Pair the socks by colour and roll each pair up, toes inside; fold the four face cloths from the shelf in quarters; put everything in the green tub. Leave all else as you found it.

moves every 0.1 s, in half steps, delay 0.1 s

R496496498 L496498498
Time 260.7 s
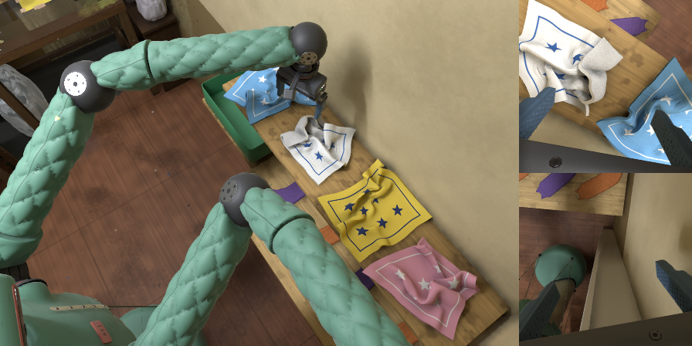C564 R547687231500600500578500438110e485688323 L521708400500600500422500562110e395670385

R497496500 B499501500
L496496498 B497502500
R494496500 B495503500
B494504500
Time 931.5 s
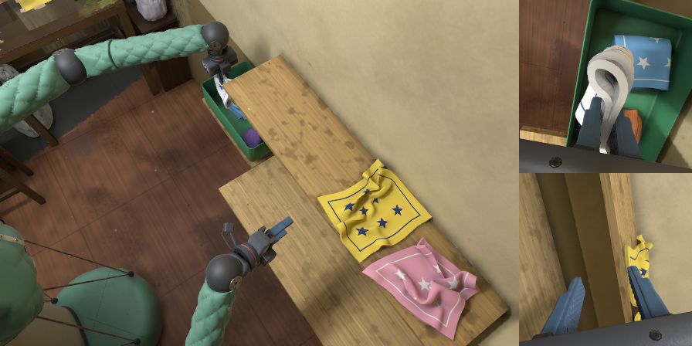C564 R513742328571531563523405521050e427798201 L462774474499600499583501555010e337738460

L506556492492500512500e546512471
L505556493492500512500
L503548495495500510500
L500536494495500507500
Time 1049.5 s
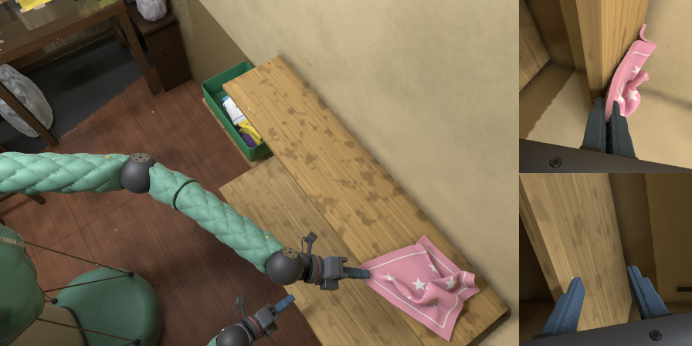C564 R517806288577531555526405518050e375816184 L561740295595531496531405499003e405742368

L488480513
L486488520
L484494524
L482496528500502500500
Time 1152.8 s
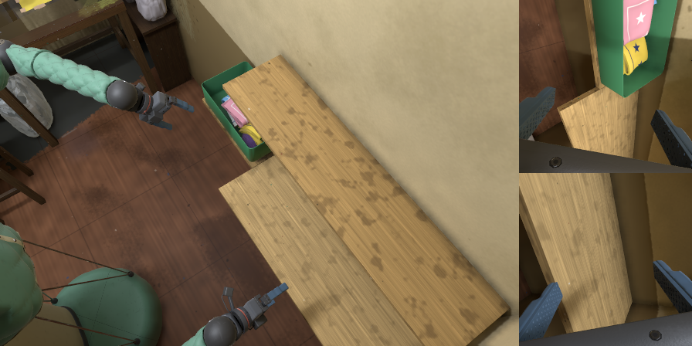C564 R508795292574541553533409524104e372823197 L427767430565575513574434515110e278739474

R497496497 L491498487
R499496498 L495498491
R499496498
hold
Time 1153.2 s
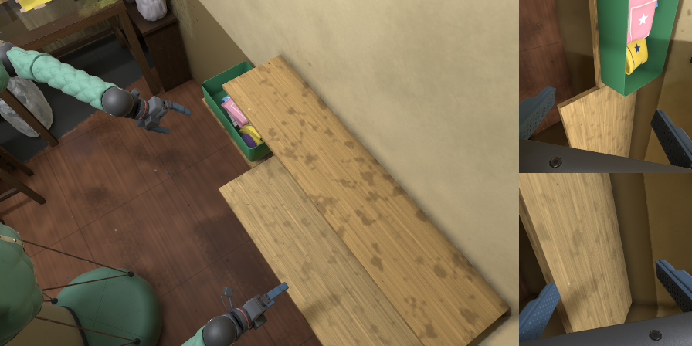C564 R508794292574540553533409524110e372823197 L425767426565574515572433517110e277741474

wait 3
R499498496
hold
R500498497
hold
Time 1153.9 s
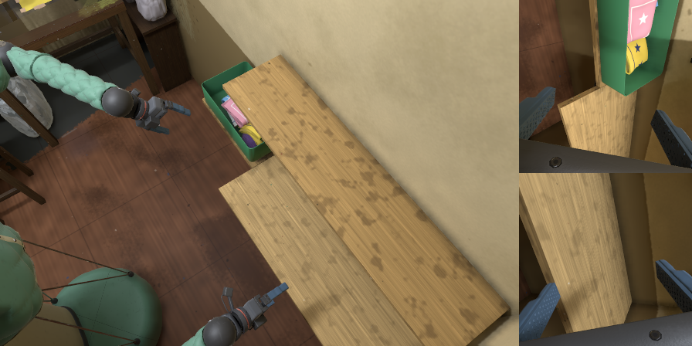C564 R508794291574540553533409524110e372823197 L425767426565574515572433517110e277740474

hold
hold
hold
hold
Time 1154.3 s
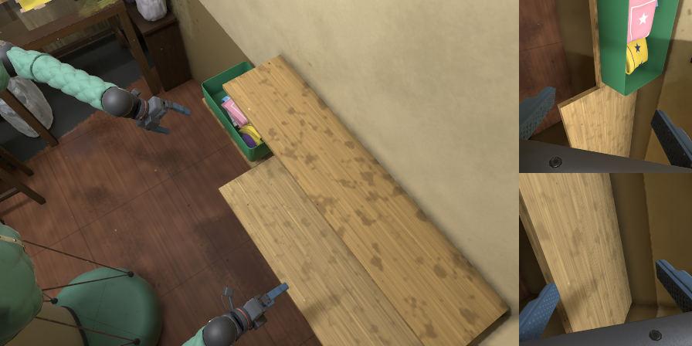C564 R508794291574540553533409524110e372823197 L425767426565574515572433517110e277740474

hold
hold
hold
hold
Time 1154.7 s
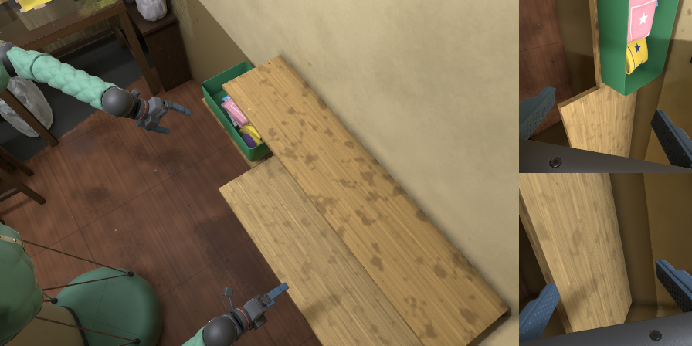C564 R508794291574540553533409524110e372823197 L425767426565574515572433517110e277740474

done
